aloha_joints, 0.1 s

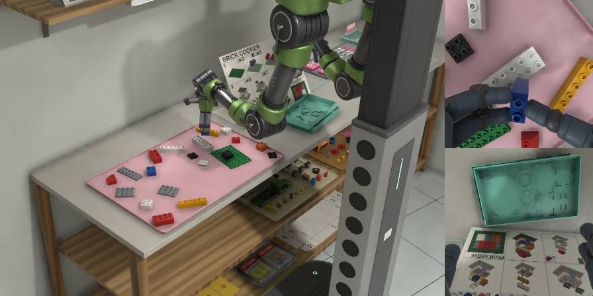R joints 16 6 115 -38 -102 -126, 463 -400 997, 0 0 -100, -9 100 0, 126, tips 0 -75 146, 12 74 147, -12 74 147. L joints -14 13 82 23 -64 137, 579 65 851, 0 4 -100, 63 -78 -3, 10, tips 0 13 128, 12 -14 130, -12 -14 130. Torso joints 701. Base. Camera -833 1528 2034, 57 -63 -53, -74 -68 1
[-0.239, 0.227, 1.427, 0.409, -1.118, 2.395, 0.08, 0.000, 0.013, 0.128, 0.012, -0.014, 0.130, -0.012, -0.014, 0.130, 0.280, 0.109, 2.012, -0.661, -1.774, -2.195, 1.00, 0.000, -0.075, 0.146, 0.012, 0.074, 0.147, -0.012, 0.074, 0.147, 0.701, 0.000, 0.000, 0.000]

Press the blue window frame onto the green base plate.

[-0.263, 0.127, 1.564, 0.539, -1.356, 2.064, 0.00, 0.000, 0.002, 0.121, 0.012, -0.003, 0.124, -0.012, -0.003, 0.124, 0.280, 0.109, 2.012, -0.661, -1.773, -2.194, 1.00, 0.000, -0.075, 0.146, 0.012, 0.074, 0.147, -0.012, 0.074, 0.147, 0.701, 0.000, 0.000, 0.000]
